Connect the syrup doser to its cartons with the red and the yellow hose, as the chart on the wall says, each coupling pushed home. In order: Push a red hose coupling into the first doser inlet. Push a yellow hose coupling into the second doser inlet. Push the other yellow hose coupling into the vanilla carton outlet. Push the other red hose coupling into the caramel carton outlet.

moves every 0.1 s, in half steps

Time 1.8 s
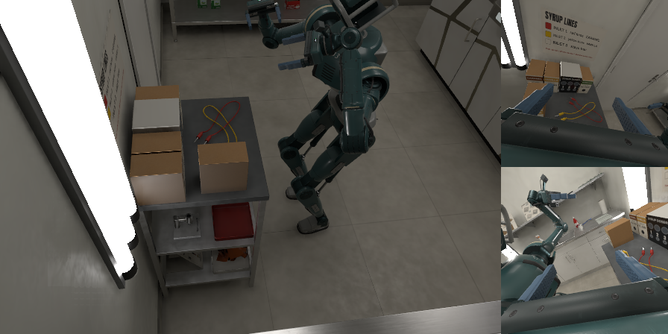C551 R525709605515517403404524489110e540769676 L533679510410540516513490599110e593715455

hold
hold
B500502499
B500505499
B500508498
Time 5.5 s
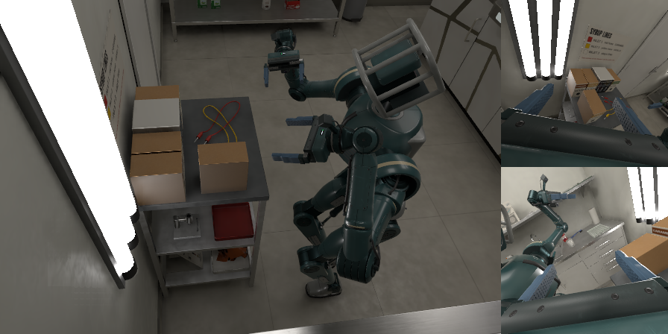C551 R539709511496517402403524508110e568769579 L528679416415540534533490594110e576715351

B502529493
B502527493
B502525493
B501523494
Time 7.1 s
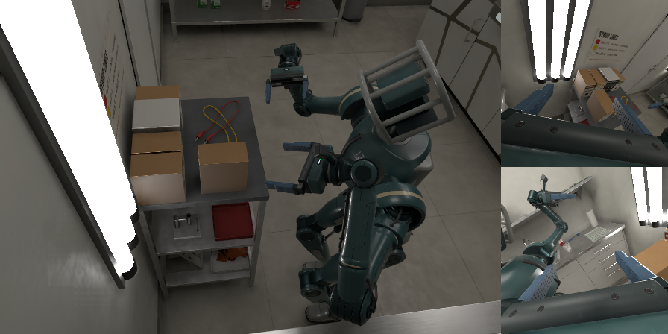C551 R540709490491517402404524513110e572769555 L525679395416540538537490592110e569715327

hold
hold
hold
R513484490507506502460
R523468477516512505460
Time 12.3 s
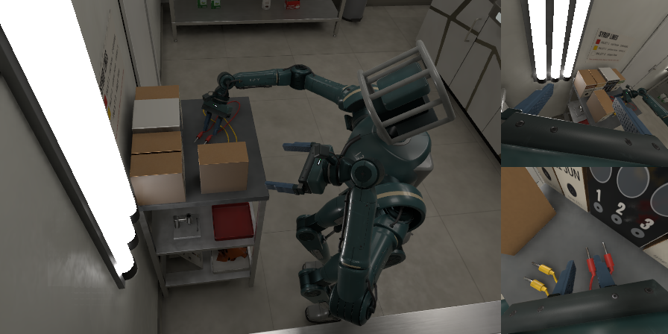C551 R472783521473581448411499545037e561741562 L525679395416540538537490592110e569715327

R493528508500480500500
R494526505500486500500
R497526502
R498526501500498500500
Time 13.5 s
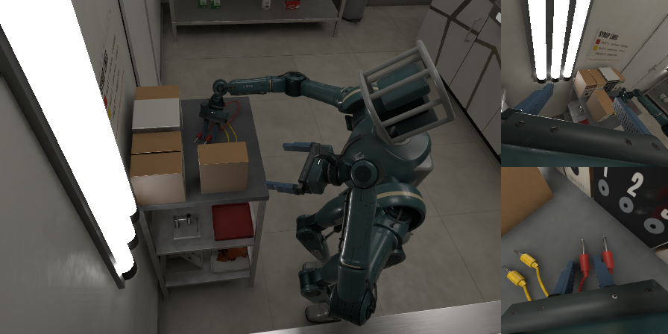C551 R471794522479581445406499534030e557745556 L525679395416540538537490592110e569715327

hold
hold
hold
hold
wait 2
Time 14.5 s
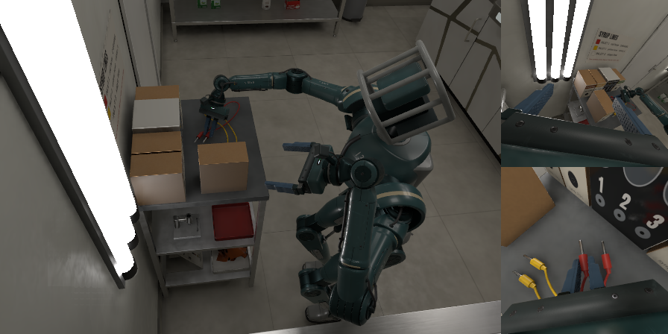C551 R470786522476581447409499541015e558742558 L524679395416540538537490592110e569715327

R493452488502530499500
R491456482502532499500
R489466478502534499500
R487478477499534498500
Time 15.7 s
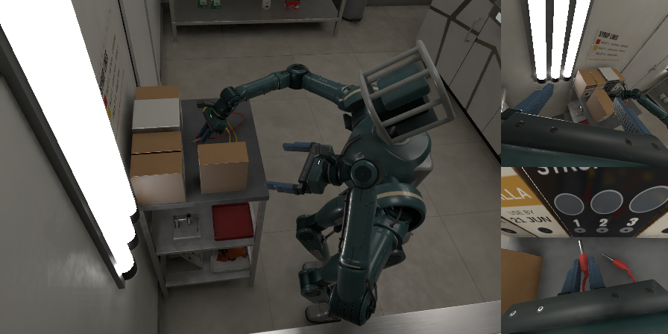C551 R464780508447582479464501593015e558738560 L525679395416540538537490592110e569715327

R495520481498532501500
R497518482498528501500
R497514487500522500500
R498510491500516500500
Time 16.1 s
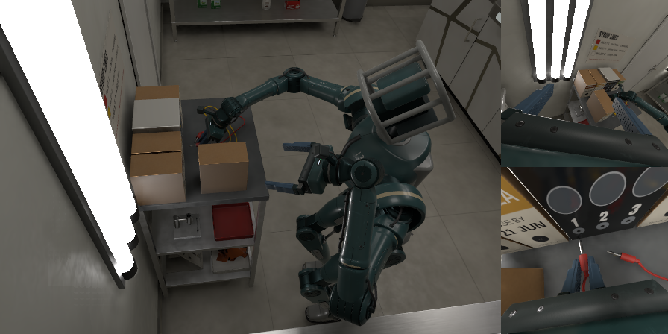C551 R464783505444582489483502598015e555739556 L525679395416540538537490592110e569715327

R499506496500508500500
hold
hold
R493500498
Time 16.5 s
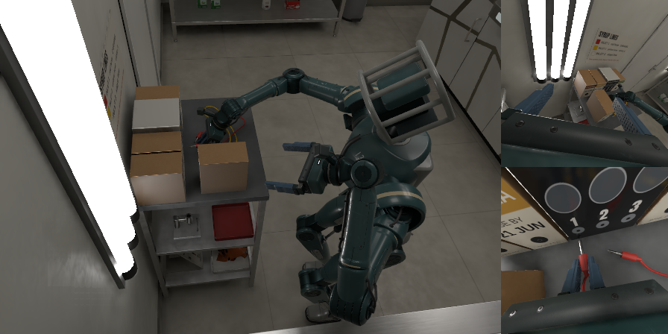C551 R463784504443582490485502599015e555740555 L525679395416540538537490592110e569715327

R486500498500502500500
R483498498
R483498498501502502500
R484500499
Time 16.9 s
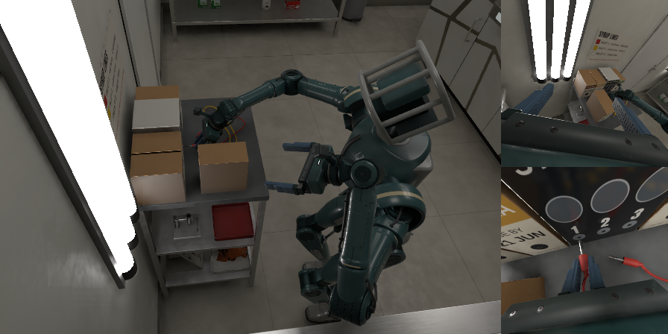C551 R460784504443582491486501599015e553740553 L525679395416540538537490592110e569715327

R486500498
R484500499
R484500499
R484500499
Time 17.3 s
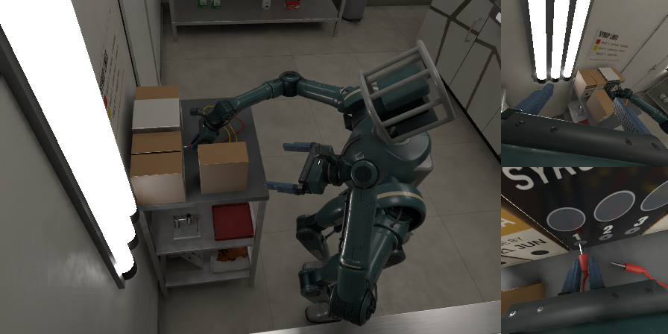C551 R456784503443582491486501599015e551740550 L525679395416540538537490592110e569715327

R482500499
R482500499
R479500499
R477500500
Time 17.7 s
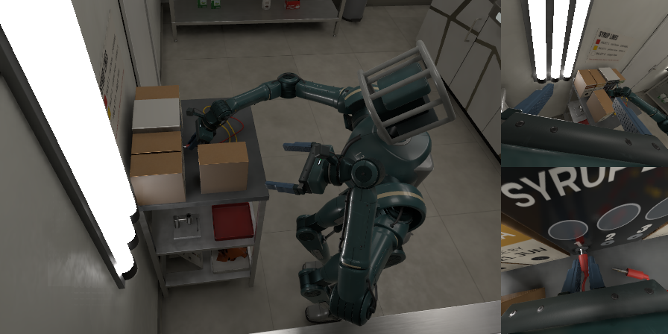C551 R454784503444582491486501599015e549740548 L525679395416540538537490592110e569715327

R474500499
R469500499
R466500498
hold
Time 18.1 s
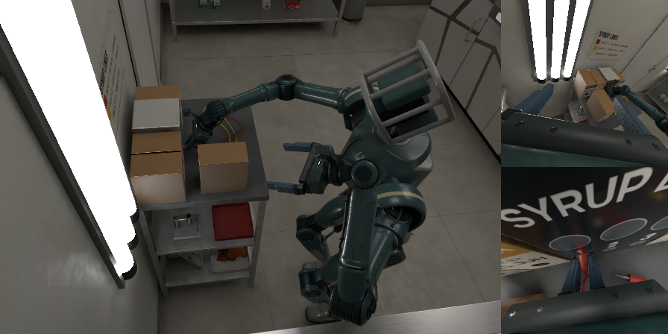C551 R451784502445583491486501599015e547739544 L525679395416540538537490592110e569715327

R483498501
hold
R483498501498502504500
hold
R486498501
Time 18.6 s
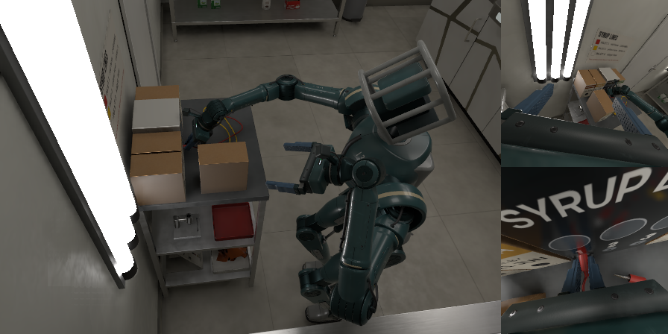C551 R451784502445583491486502599015e547739544 L525679395416540538537490592110e569715327

R491498502
R500498503e506494511
R501498502
hold
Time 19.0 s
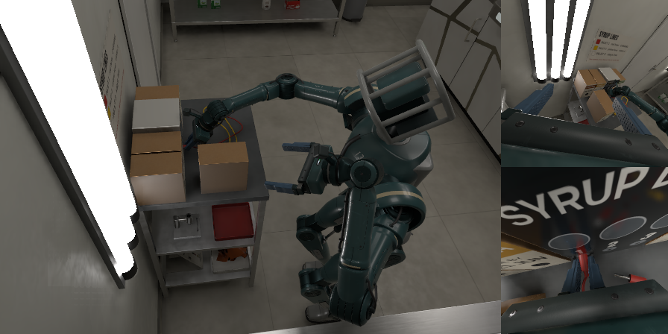C551 R451784502444582490486502599015e547739545 L524679395416540538537490592110e569715327

hold
R501498502501500502516
hold
R501498502
hold
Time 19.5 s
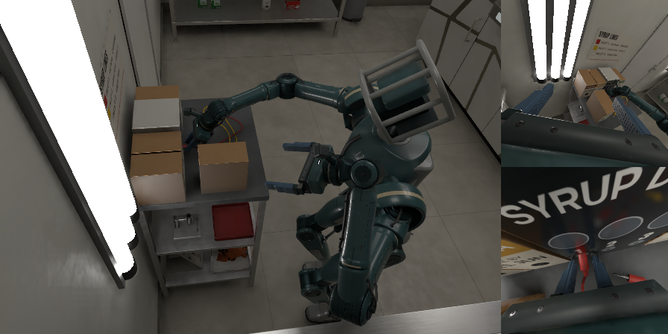C551 R451784503443582491486501599031e548739546 L525679395416540538537490592110e570715327

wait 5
R500502500
hold
hold
hold
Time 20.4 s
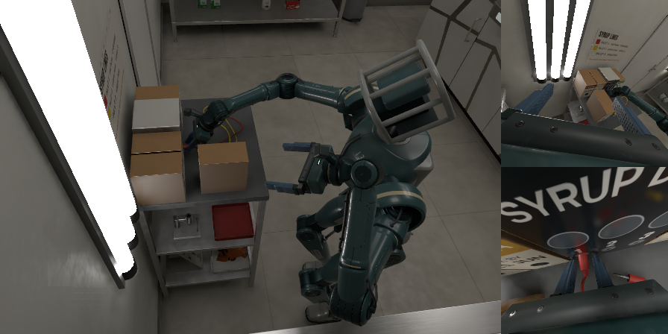C551 R451784503443582491486501599031e548739546 L525679395416540538537490592110e570715327

R508484501
R517472502
R515472503504498505500
R511480502507494510503
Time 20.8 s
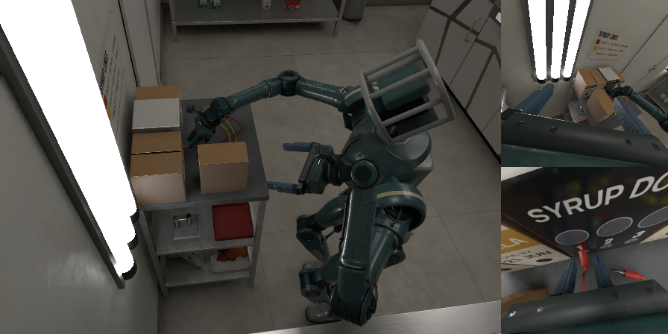C551 R454780503442581491485500599031e549737549 L525679395416540538537490592110e570715327

R510488500511488514500
R508494497513484517500
R510498497515482519500
R514498495514480522500
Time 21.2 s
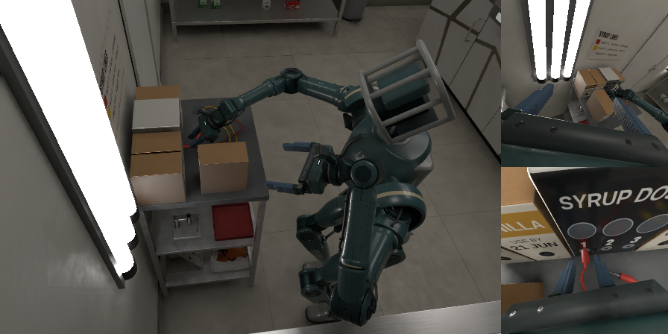C551 R456778503433574492475488596034e553737553 L524679395417540538537490592110e570715327

R517498492513476523500
R518498491513474523500
R520498493511474522500
R524500492509472518500
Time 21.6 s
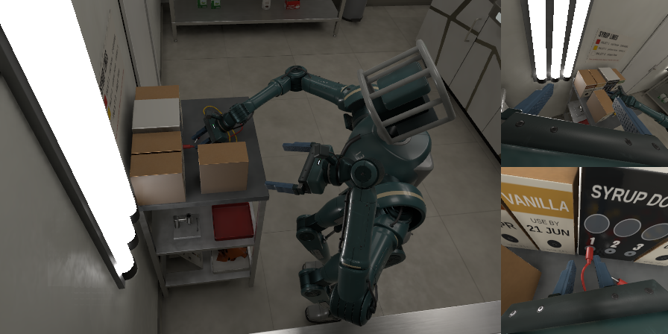C551 R460777501423562485461472588034e558739559 L525679395417540538537490592110e570715327

R527498492508470517500
R528500491508470517500
R531500491507468515500
R535498493506466511500e529482528
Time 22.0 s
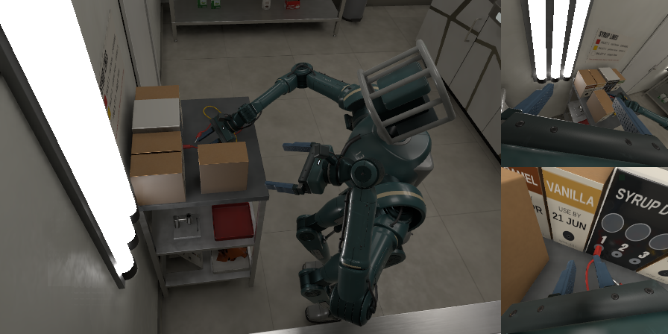C551 R467777499421553470446461575034e565740566 L524679395417540538537490592110e570715327

R539498495508466507500e525470526
R542498496508466504500
R543500497507466500500
R544500502508466494500
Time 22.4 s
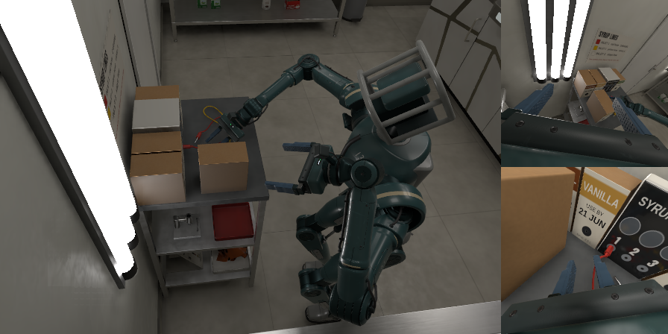C551 R476777498429553454430455555034e571732571 L525679395416540538537490592110e569715327

R542498506510468490500
R540498507510468487500e516484511
R538502506509468483500
R533504507508468481500
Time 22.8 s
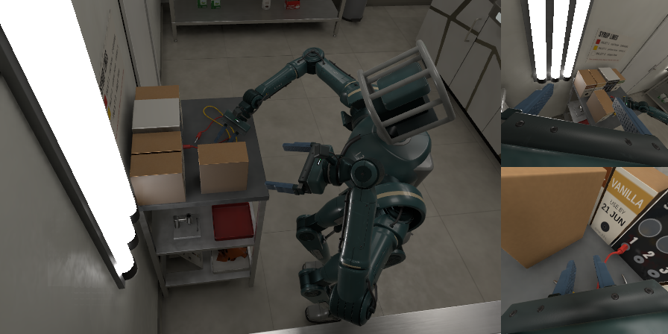C551 R485777500447563443415459534034e574728573 L525679395416540538537490592110e569715327

R529502508508470481500
R524504509508470481500
R520506510508470481500
R517508509508470481500
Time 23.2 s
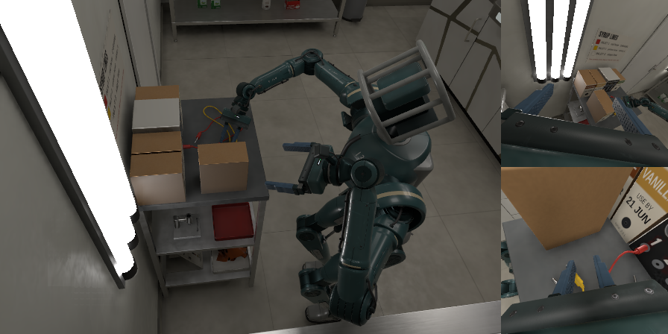C551 R490778502471573438405471511034e572728572 L525679395416540538537490592110e569715327

R513508510508470481500
R510510510508470481500
R508512511507470482500
R506512511507470482500
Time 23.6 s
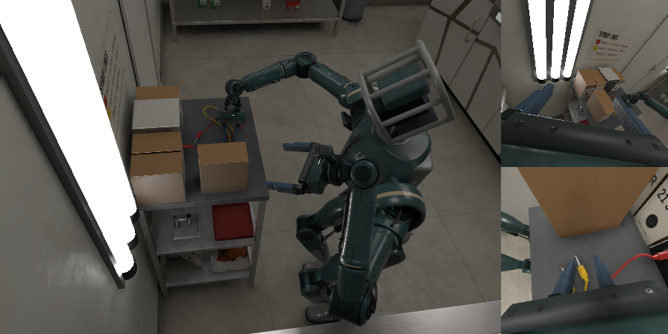C551 R493780504496579439402485486034e564729566 L525679395416540538537490592110e569715327

R504512512508474484500
R503512510507476487500
R504510509506480488500
R502508506504486492500
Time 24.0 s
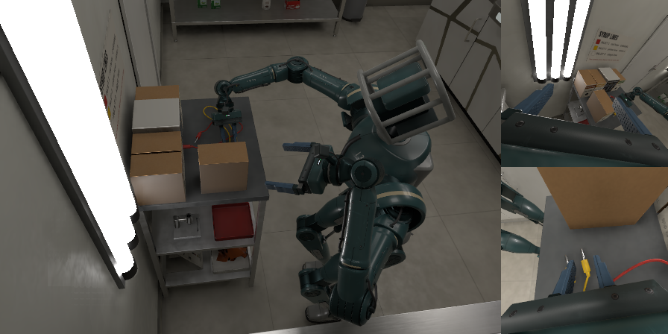C551 R494782506517581444405497468034e556730559 L525679395416540538537490592110e569715327

hold
R501502502
hold
hold
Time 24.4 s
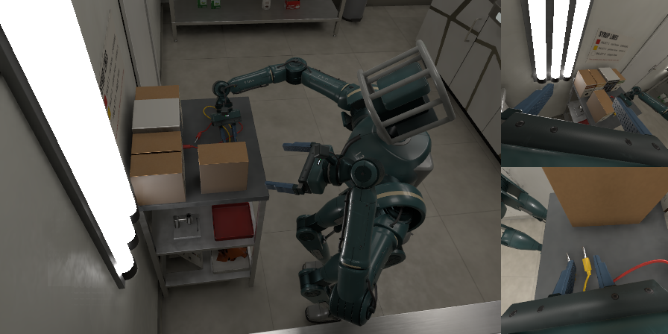C551 R494783507519581445406498465034e556730558 L525679395416540538537490592110e569715327

R500516500500496500500
R501532502501492502500
R503538500
R501536502500498500500
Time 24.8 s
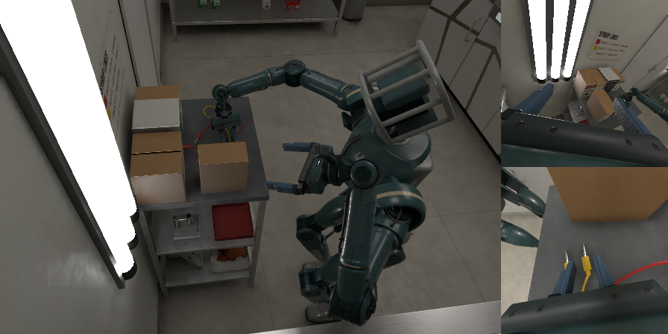C551 R494789507521582446407498462034e555732557 L524679395417540538537490592110e569715327

R500530500
R500524500
R500514500
R500508500
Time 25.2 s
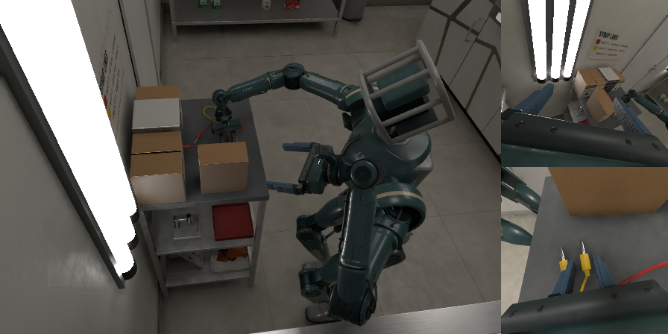C551 R494794507521581446408498462034e554735556 L525679395416540538537490592110e569715327

hold
R500504500500500500466
hold
hold
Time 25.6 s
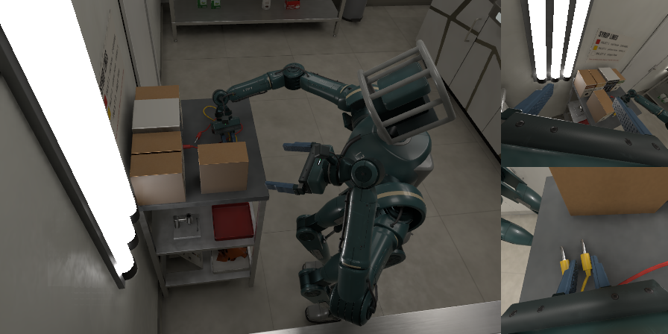C551 R495794507521581446408499462021e554735556 L525679395416540538537490592110e569715327

hold
hold
hold
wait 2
R499488498
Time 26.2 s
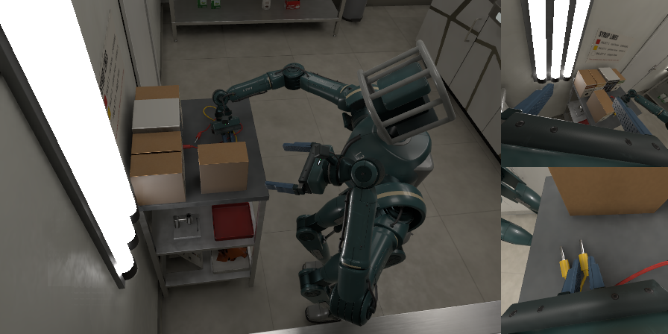C551 R494794507521581446408498462015e554735556 L525679395416540538537490592110e569715327

R499472498500504500500e503478508
R498456501500514500500e512472519
R497450502501522502500
R492448503503530500500
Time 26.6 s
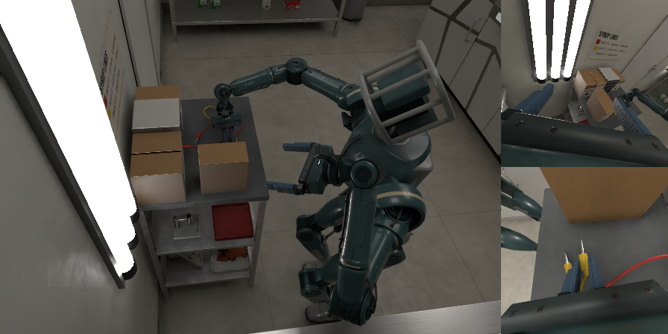C551 R494786507515582445404498471015e557730560 L525679395416540538537490592110e569715327

R488450504502534499500
R484458505500536500500
R479464506500536500500
R476472505502536499500
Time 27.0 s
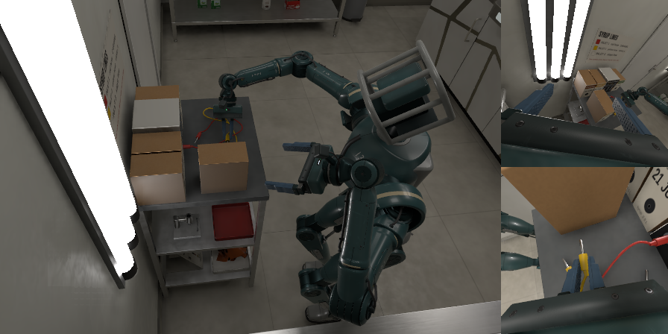C551 R491776509500582443400499498015e562726564 L525679395416540538537490592110e569715327

R475478504503536500500
R476484505501536502500
R475490507501536502500
R475496507502534499500
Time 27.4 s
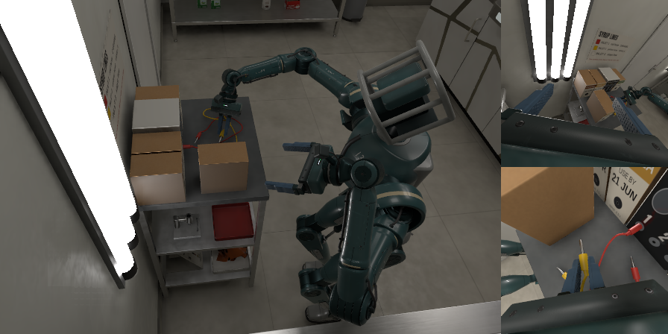C551 R485772510484583446403498525015e564723566 L525679395416540538537490592110e569715327

R476498505502536499500
R476500505500536500500
R476504505500536500500e504486502
R476508505500536500500
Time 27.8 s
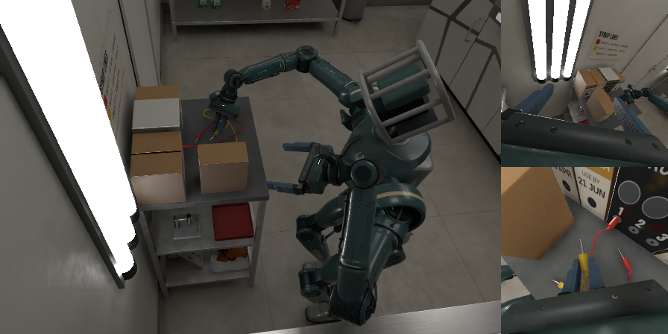C551 R480772511471583453414499551015e565721567 L525679395416540538537490592110e569715327

R476508505500536500500
R476512505500534500500
R475512507500536500500
R475514507499536498500
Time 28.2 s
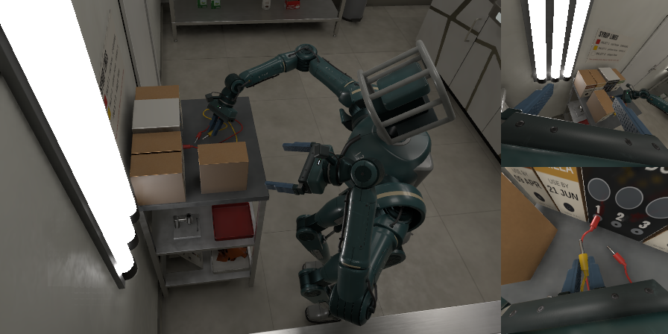C551 R474774512459583462431499573015e564720566 L525679395416540538537490592110e569715327

R476516508499536498500
R476516508498536501500
R475516507498536501500
R475518507498536501500
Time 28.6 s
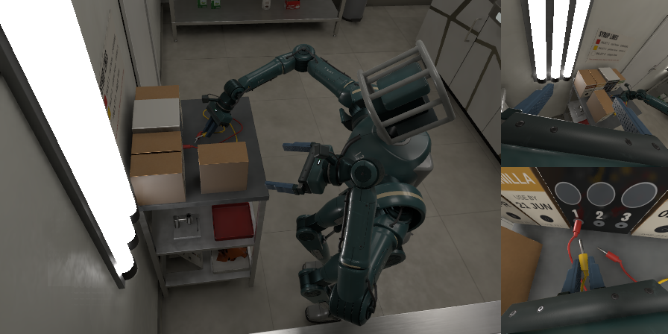C551 R469778514450582473453501589015e561719564 L525679395416540538537490592110e569715327

R473520508498536501500
R476520508498534501500
R480518507498530501500
R486516505498522501500e486496485
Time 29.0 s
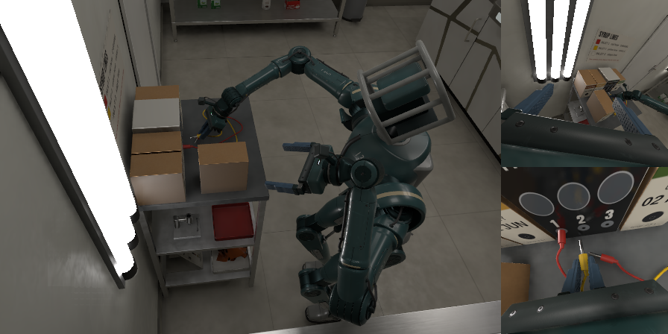C551 R463782516444582486478502597015e557719560 L524679395416540538537490592110e569715327

R490512503498516501500
hold
hold
R500500500
hold
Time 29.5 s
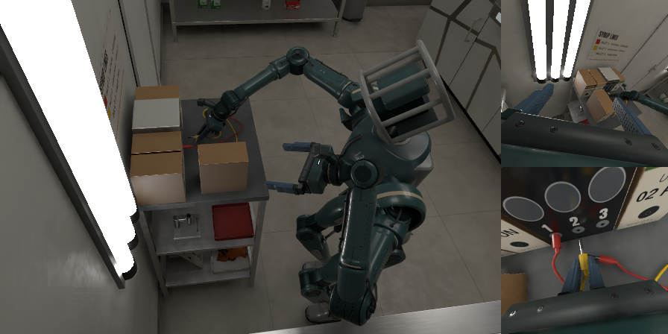C551 R462784516443581489484502599015e556718558 L525679395416540538537490592110e569715327

hold
R494500499
R486500498499502498500
R483500498
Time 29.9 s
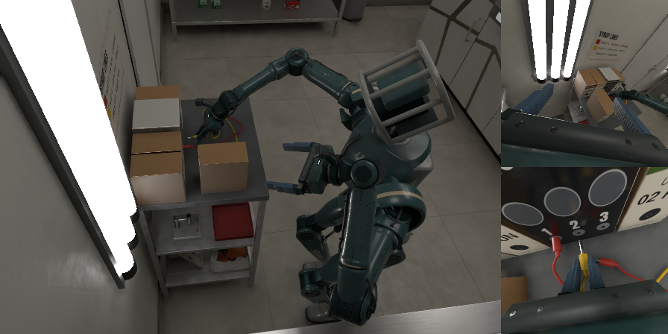C551 R460784516443582489485503599015e555719557 L525679395416540538537490592110e569715327

R484500499
R486500498
R484500499
R486500498
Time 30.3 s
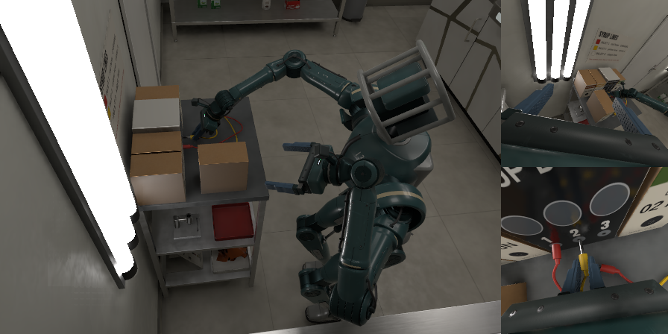C551 R457784516443582489485503599015e553720555 L525679395416540538537490592110e569715327

R485500497
R483500498501500502500
R482500499
R482500499
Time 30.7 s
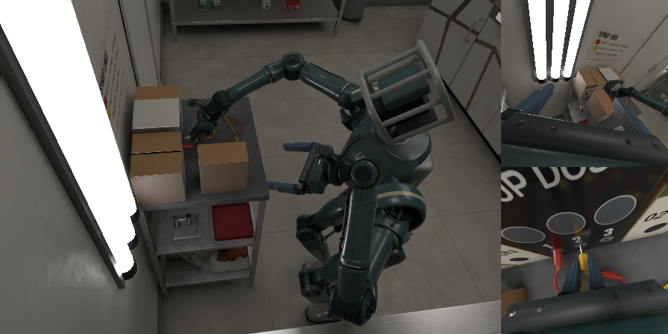C551 R454784515444582489485503599015e551720552 L525679395416540538537490592110e569715327

R479500499
R479500499
R476500498
R470500497
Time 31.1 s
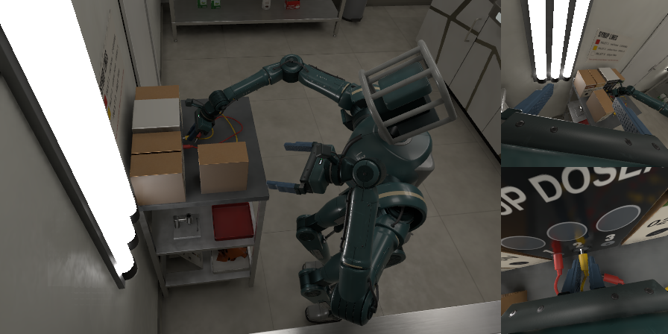C551 R452784515445583489485503599015e549721550 L525679395416540538537490592110e569715327

R466500498
hold
hold
hold
hold
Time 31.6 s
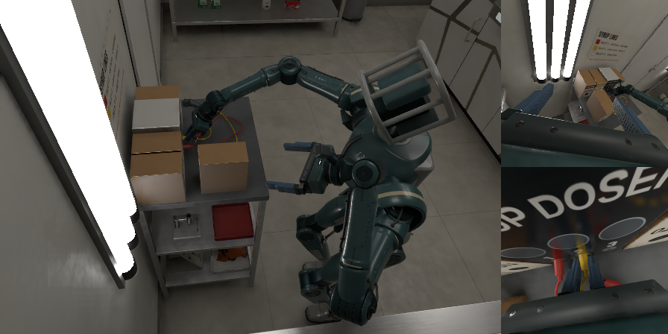C551 R449784514445583489485503599015e548722548 L525679395416540538537490592110e569715327

R494500502
R501500502
hold
R501498502
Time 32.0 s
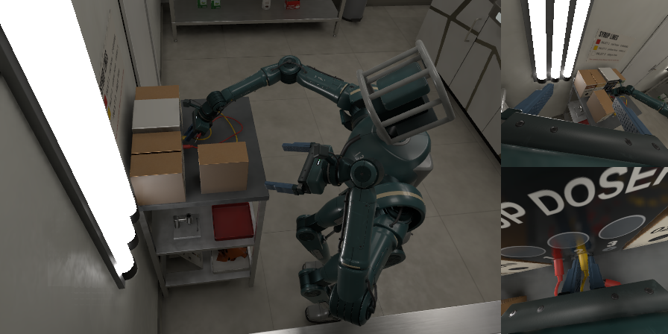C551 R450784514443582489485503599015e548722549 L524679395416540538537490592110e569715327

hold
hold
R501498502500500500516
hold
hold
